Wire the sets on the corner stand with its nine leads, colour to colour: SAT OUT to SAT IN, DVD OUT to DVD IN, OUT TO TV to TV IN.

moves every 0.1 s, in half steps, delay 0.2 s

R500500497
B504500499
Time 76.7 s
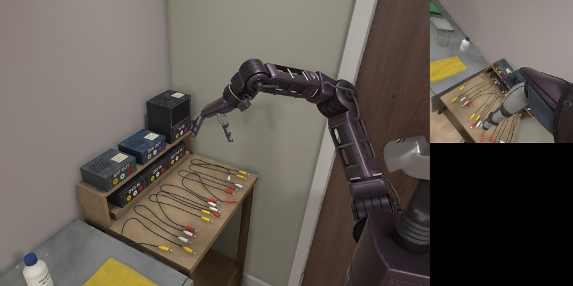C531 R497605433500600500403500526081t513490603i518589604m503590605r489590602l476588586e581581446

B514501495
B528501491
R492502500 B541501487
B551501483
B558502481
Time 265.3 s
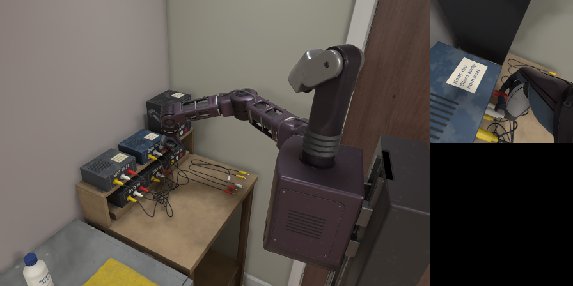C531 R450665507452587488554540574000t512530590i515547592m506538553r491536547l482536543e523603483

R485500505501500503500
R484500504
R487498502
R487498502
hold
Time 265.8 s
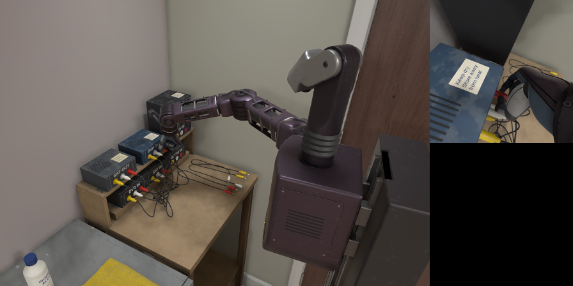C531 R449666508451586489554540574000t512530590i515547592m506538553r491536547l482536543e523603483

hold
R484498504
R481498505t508523484
Rt507522484i506477481
R485498502
R496498500
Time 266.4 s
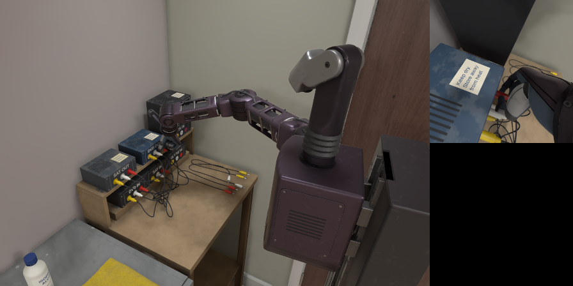C531 R449666508451587489554540574000t511530590i515548592m506538553r491536547l482536543e522604483

R505500496
R508500495
R505498496
hold
hold
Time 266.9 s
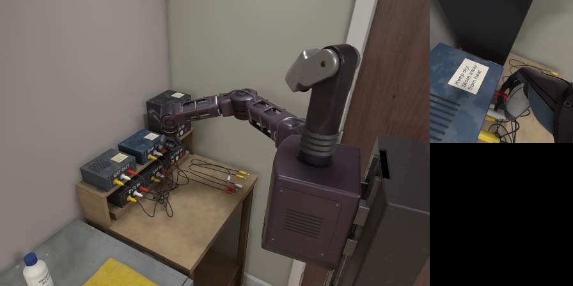C531 R450666508451586489553540574000t513530590i515547592m506538553r491536547l482536543e524603484

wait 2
Rt503518488i504482487
R501498498t501507497i501493497
Rt500499500i500501500
Rt501497500i500503500
Rt501495500i500505500
Rt501493501i499508499m500499504r500500501l500498502
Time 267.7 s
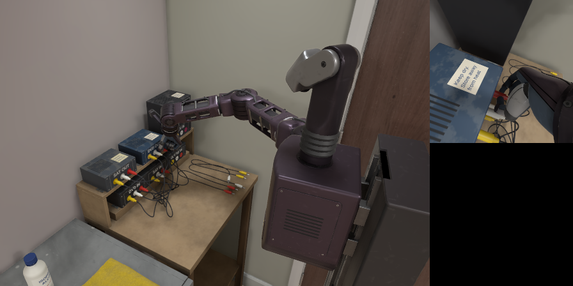C531 R450666508451586488554540574002t513528591i515548592m506538553r491536547l482536543e524603484

R504494498500498500500t501495500m500499506r500498505l500499502
R508488498500494500500t501499500i499503500m500499506r500499504l501498504e513488505
R521478496500486500500m500500505l500499502e530482513
R535474495500478500500m500500504r501499503
R556476496502474497500l500500501
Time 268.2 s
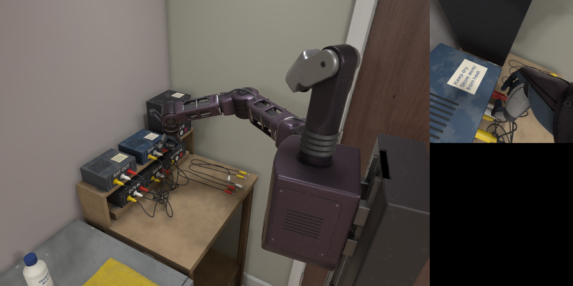C531 R451664507451586487551540576011t514522591i514556592m506536559r491535551l482533546e525602484

R575482496504476493500r500499503
R596496499506482490500l501500503
R610512503508488486500
R615528506507496484500
R615540510507500484500
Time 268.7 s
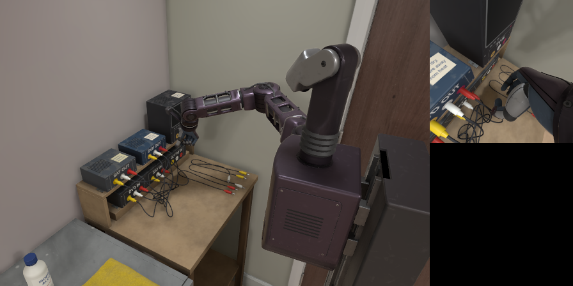C531 R469661507459589481538535586010t514523591i514556592m506536562r492533555l482533549e542600490

R611550513509504485500
R608558513510504483500
R607562512509504482500
R605564511507502484500
R607562512509504482500
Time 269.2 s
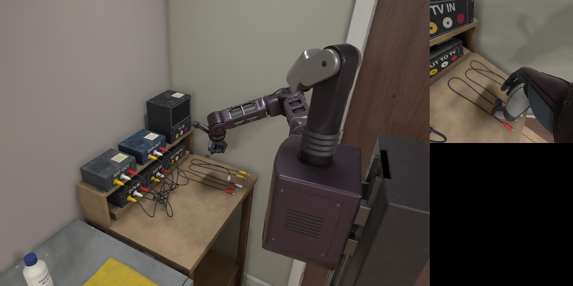C531 R499674511472596489543522588010t514523591i514556592m506536562r492533555l482533550e563603491

R607558512510504483500
R602552512510504483500
R590546509509502485500
R570538507505502487500
R548530505505502491500
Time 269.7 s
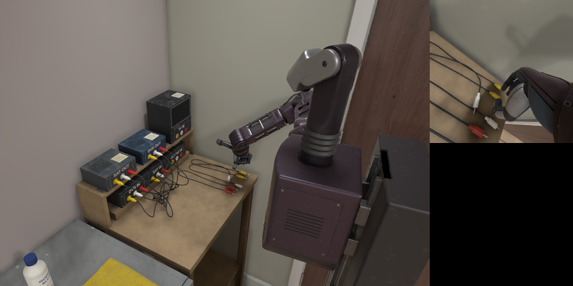C531 R527689515487599498548508588010t514523591i514556592m506536562r492533555l482533550e576606488

R525520501
R510512499
hold
R498500499
hold
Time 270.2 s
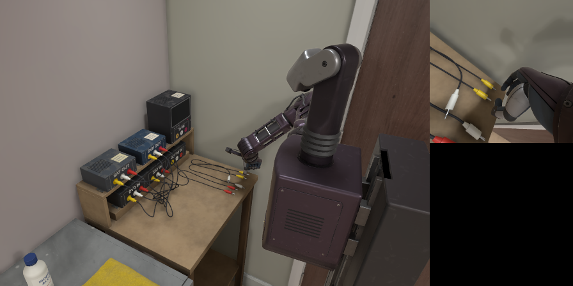C531 R536695516492600501549503587010t514523591i514556592m506536562r492533555l482533550e579606488

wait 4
R497498498
hold
hold
hold
R499514497503506507500
R498530496508512514500
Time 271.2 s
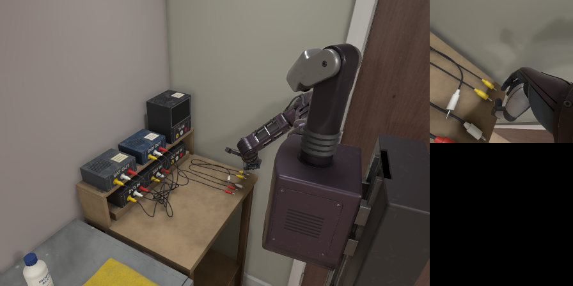C531 R536695516492600501549503587010t514523591i514556592m506536562r492533555l482533550e578606488

R498538496511514516500
R498538496511512513500
R495530497507508509500
R493518500
R484508507
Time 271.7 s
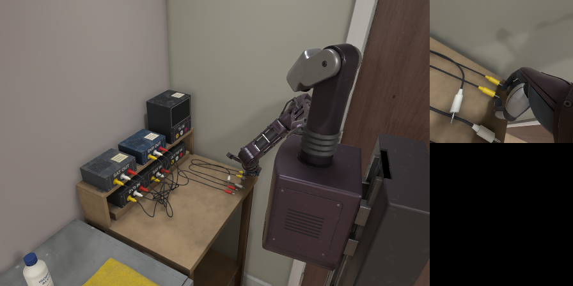C531 R535703516482598509556503583010t514523591i514556592m506536562r492533555l482533550e574609489

R471502513
R465498516
R467498516
R491502504
R512506491
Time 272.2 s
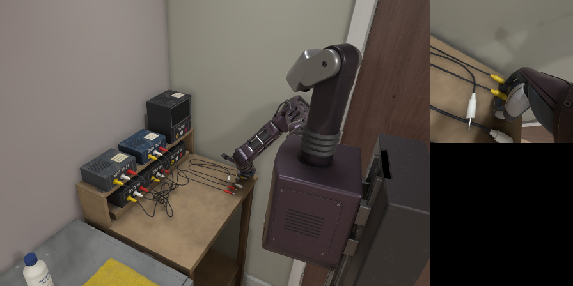C531 R529705519481598509557503582010t514523591i514556592m506536562r492533555l482533550e569611489

R516504489
hold
R501500498
hold
hold
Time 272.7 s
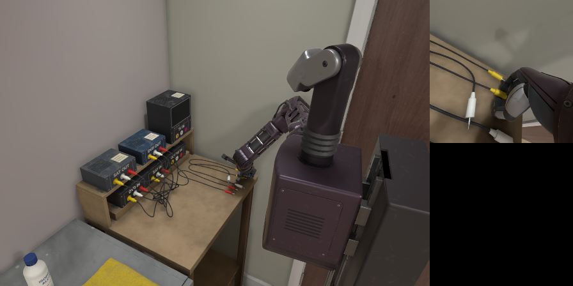C531 R530706518481598509557503582010t514523591i514556592m506536562r492533555l482533550e568612489

hold
R502500497t500505500i501495500
hold
R502500497i500495500
Ri500495500
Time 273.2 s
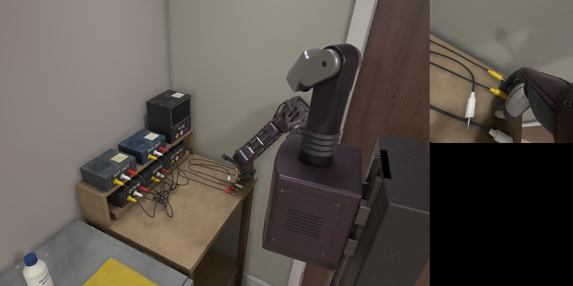C531 R530706518481598509557503582007t514525591i515553592m506536562r492533555l482533550e568612489

Ri500495500
Rt500498499i500499499
Rt501503497i501496497m500500498r500501499l500500499
Rt501508495i501493495m500500497r500500497l500500498
R501498498t501509496
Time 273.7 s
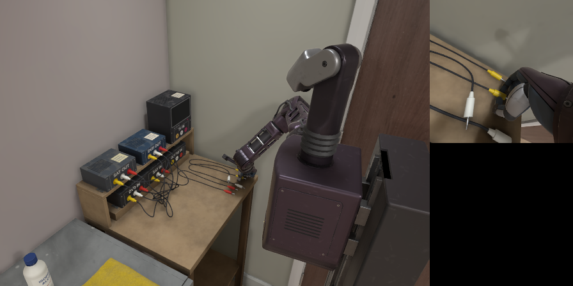C531 R531706518481598509557503582004t514526590i515549592m506536562r492533555l482533550e569612489

Ri501493497m500500497r500500498l501500498
R501496498t500504499i500496499r500500498l501500498
R498492499t500502500i500497500m500500497r500500498
R498482496500498500500r500500498l500500498
R495472492497496501500i501496498m500500497r500500498
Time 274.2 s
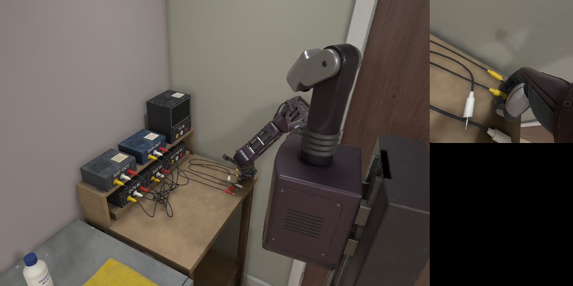C531 R531706518481598509557503582001t515528589i515548591m506536558r492533551l483533546e569611489

R487468476493490503500t500505499i501494498r500501498l500500498
R476470458489482507500
R462476438486474508500m500501499l500501499
R454484424484468507500
R450492416487464506500i501495497r500501499
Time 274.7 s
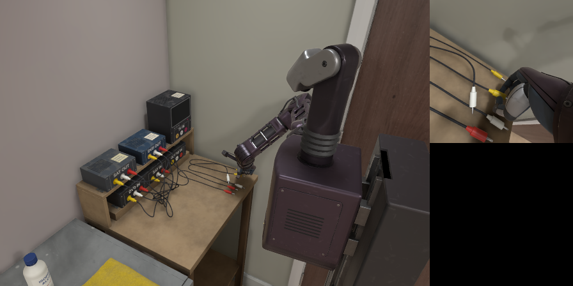C531 R527699512478597502549510587001t514528591i515547592m506537554r492534549l482533544e574609489

R449498414490462506500t501506497l500501499
R450506416493464503500m500500499
R451510422497466501500r500501499
R461516437504474500500t501505498
R474520454510482499500
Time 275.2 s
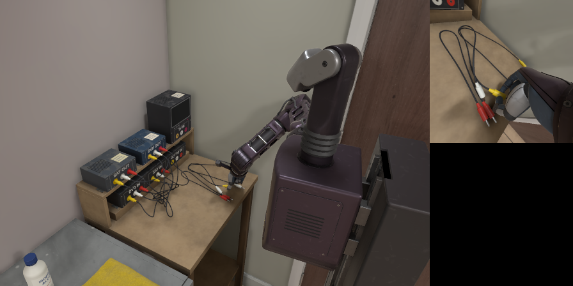C531 R514698490476596485518519596002t515528590i515547592m506537553r492535548l482535543e572609489

R488526474515490498500e453524500
R496526488520496498500
R498520496517500499500
R499516497512500500500t500505498
Rt500505499i501494497
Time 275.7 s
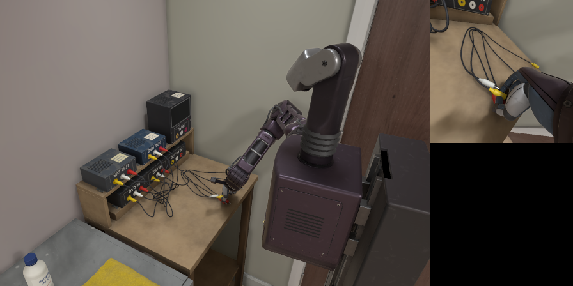C531 R509704482479598494507507599001t515528590i515547591m506537553r492536547l482535543e560616490

Rt500506499i501493497
Rt500507499i501492497
Rt501508498i502491496
Rt501509498i502490495
hold
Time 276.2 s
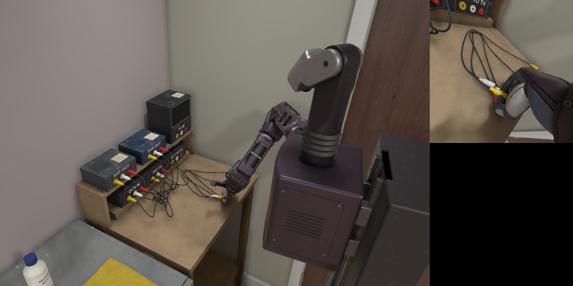C531 R509704482478598498507504600001t515529588i516547591m506537553r492536547l482535543e558617489

R500512500t500509498
hold
hold
hold
hold
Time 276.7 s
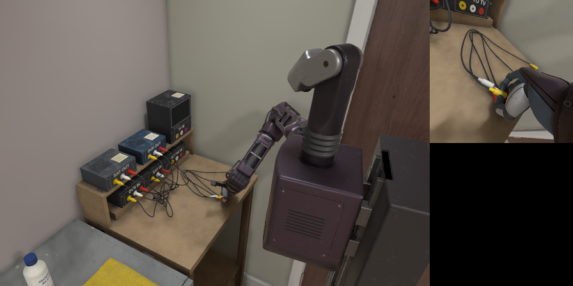C531 R510704482478598498507504600001t516529588i518547591m506537553r492536547l482535543e558617489

hold
R497500501500500500500
hold
hold
hold
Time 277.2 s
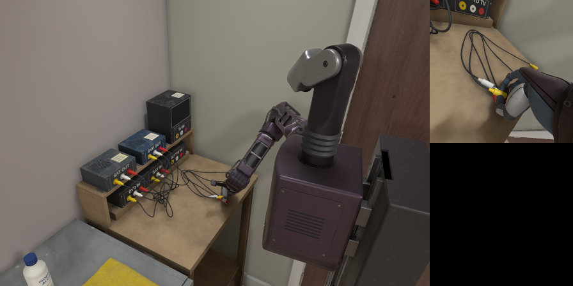C531 R509704482478598497507504600001t515529589i518547591m506537553r492536547l482535543e558617489

hold
R498500499t502509497
hold
hold
hold
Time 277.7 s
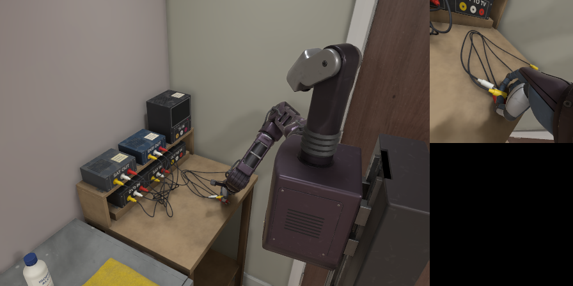C531 R509704482478598498507504600001t515529589i518547591m506537553r492536547l482535543e558617489

R498500499
hold
hold
R500500500
Rt502508497i499491495
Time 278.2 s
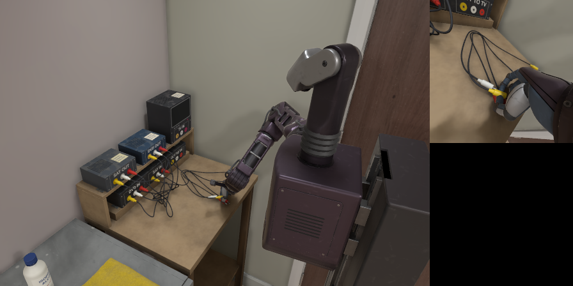C531 R509703482478598498507504600001t515529589i518547591m506537553r492536547l482535543e558617489

Rt501503499i500497499
Rt500499500i501500500
Rt499497500i502503500
Rt499495500i501505500
Rt499494501i499508500m500499504r500499503l500499501
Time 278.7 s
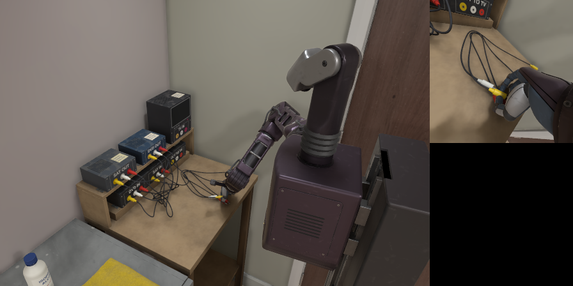C531 R509703482478598498507504600003t515528589i517548592m506537553r492536547l482535543e558617489

Rt499494501i498506500m500499506l500498505
Ri497503500m500500507r500498504l500499503
Rt499497502i498500500m500500505r500499505
R503502499l500500501
R505502499501500498500m499500502
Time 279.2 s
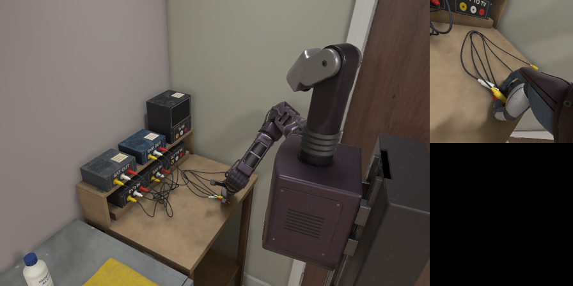C531 R509703482478598498507504600013t514521590i515556592m506536559r492534551l482533546e558617489

R505492499499496497500r500500502
R503478499495490497500m500500501l500500501
R496464502487474499500t500501500
R495460501478458498500t501503500l501499503
R495464501468440495500t501503499
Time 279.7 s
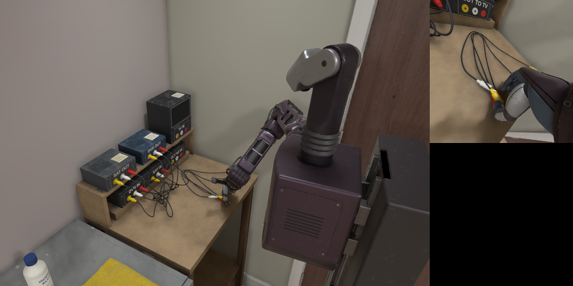C531 R510701482480598494502507600014t514520591i515556592m505536562r492534555l481533547e561615490

R493470503463426492500
R489474503467420492500
R486480503475418492500t500501500
R484484500482414491500
R483490497485408494500
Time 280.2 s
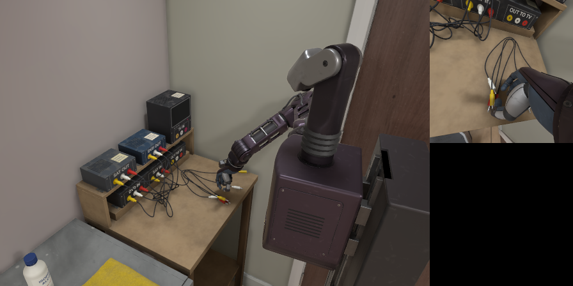C531 R509693482500592461448534579011t515523590i515556592m505536562r492534556l482532550e576606488

R485494494489402496500
R488496493492398498500
R489498491494396499500e444504508
R489500491496396500500e440504506
R489500491493398503500e440506504
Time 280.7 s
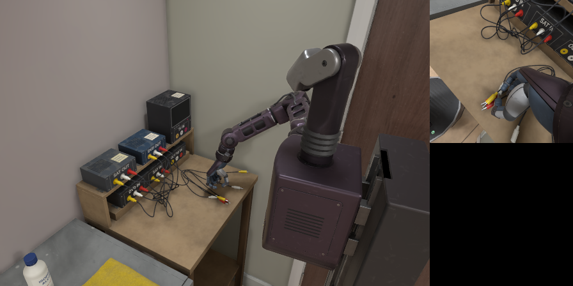C531 R506690482537587468410542511010t515523591i515556592m505536562r492534556l482532550e569607490

R492504490490400506500
R492506493488400509500
R494510494482400510500
R494514494477406512500
R496516495475414511500
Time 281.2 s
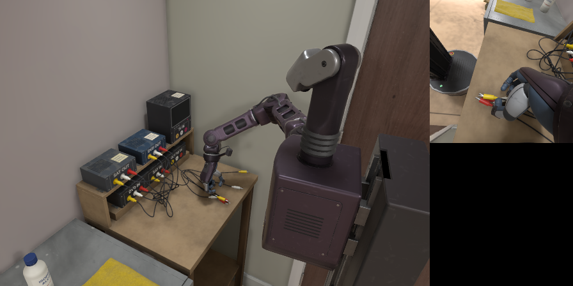C531 R504691482547588502436536432010t515523591i515556592m505536562r492534556l482532550e553610491

R498516496477428507500
R498514496481446505500e458514489
R498512496487466502500e464504490
R498510499495484501500e478500494
R501506498500494500500e492500498
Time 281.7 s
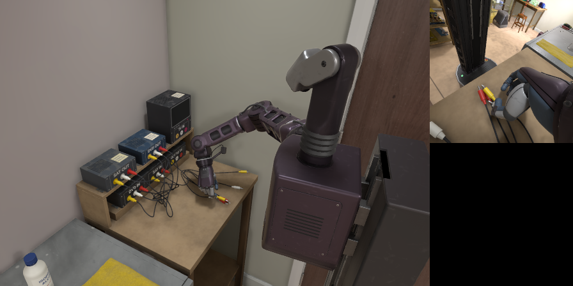C531 R503696481536593510488515402010t515523591i515556592m505536562r492534556l482532550e541616488

R501502498e496498500
hold
hold
hold
hold
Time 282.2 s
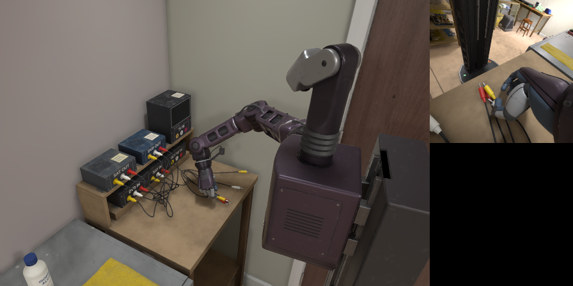C531 R502697481536593511493514401010t515523591i515556592m505536562r492534556l482532550e537615487

R505502499498512503500
R511504497495524509500
R516506496493536512500
R521508496492544514500
R521510496490546513500
R519510495490544513500
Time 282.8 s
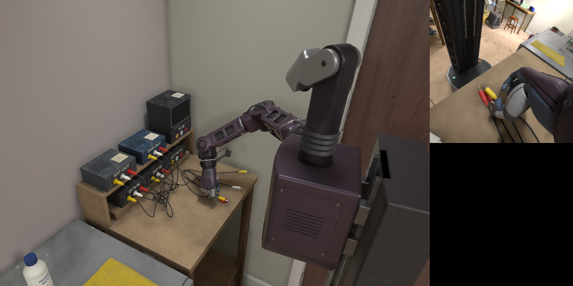C531 R504698481531595501473509404010t515523591i515556592m505536562r492534556l482532550e543616489

R514514497494532510500
R508516498496520507500
R504516498
R502514497
R499508497
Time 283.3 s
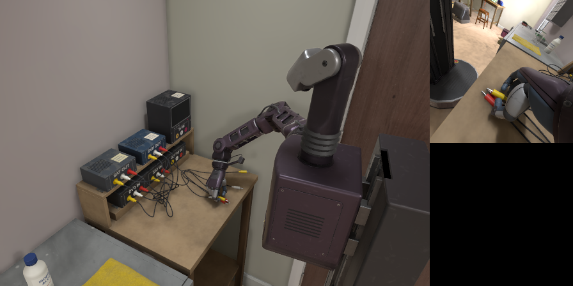C531 R508702480521597487447500415010t515523591i515556592m505536562r492534556l482532550e555617489

hold
hold
hold
hold
Rt500503501i501495500
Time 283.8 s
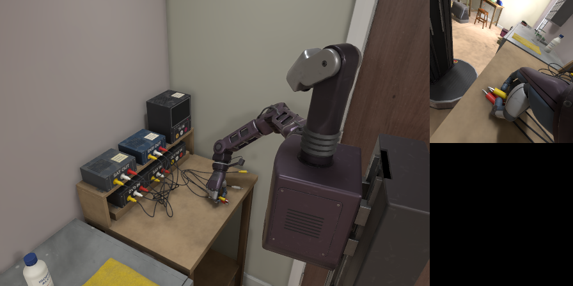C531 R508703480521597487447500415009t515524590i515556592m505536562r492534556l482532550e555618489

hold
Rt500503501i501495500
Ri500495500
Ri500495500
Rt500499499i500498498
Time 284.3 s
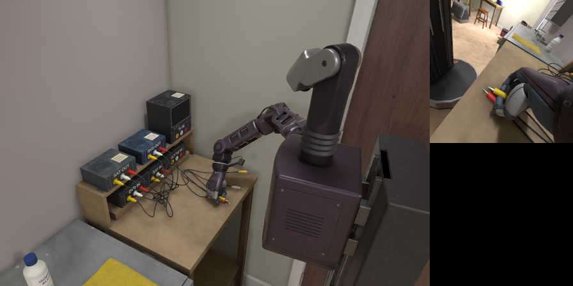C531 R508703480521597487447500415003t515528590i516550592m505536562r492534556l482532550e555618489

Rt500504497i501494495m500500498r500500498l500501499
Rt501510495i502490493m500500497l501500498
R499498497t501511495i502490494r500500497l501500498
R499496497t502512495i502489495m500500497l501500498
R499490497500502500500r500500498l500500498
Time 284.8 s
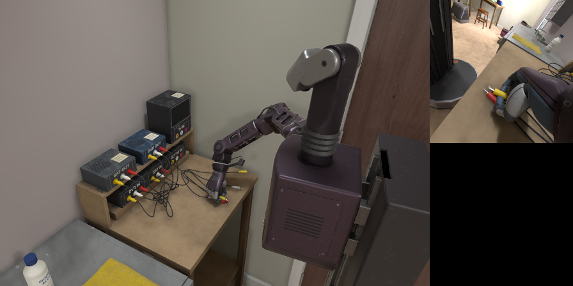C531 R508704480521597487447500415001t514528589i516547590m506536560r492534554l483533549e555618489

R498480499503504499500i502489494m500500497r500500498l500500498
R494472506505514496500t502512494r500500498l500500498
R487464511508530491500
R479462520509552485500m500500497r500500498l500500498
R468464530512572479500e516470505
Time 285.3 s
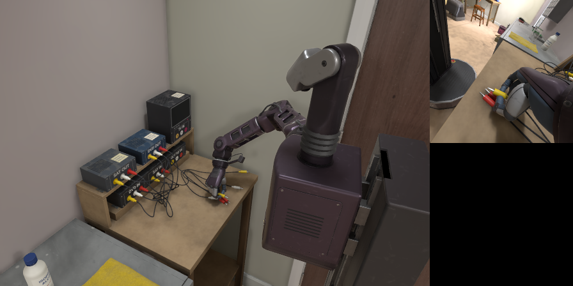C531 R507699481522597487441503419000t514529589i516547591m506536556r492533551l483533546e557616490

R463470539510588476500e510470503
R458474543506600478500m500501499r499501499l500501499
R459482545501606482500
R461490546497608489500
R463496546496606495500r500501499l500501499
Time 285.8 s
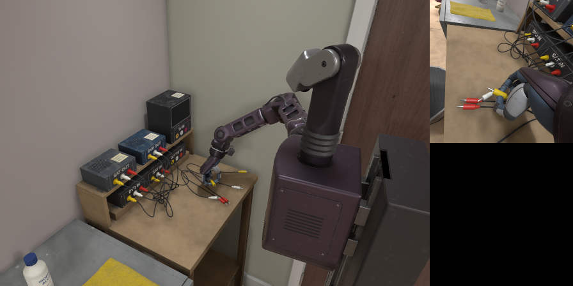C531 R498691490527593476405522480000t514529589i516547591m506537553r492534549l482533544e560609491

R465498542496600500500e497486501
R467498536496592502500
R469498533496588502500e493498500
R472500532498586503500e498514499
R470500535498592503500e492526498
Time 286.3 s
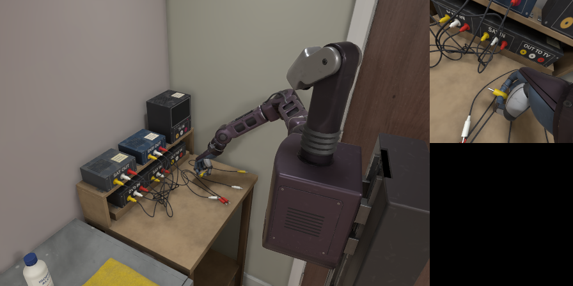C531 R488690501499591459424526560001t514529589i516547591m506537553r492535548l482534543e560606491

R465500540497600505500r500501499l500501500e476528497
R462500540496606507500e457524498
R459500541496604507500
R457502537495592504500
R456506534495576504500
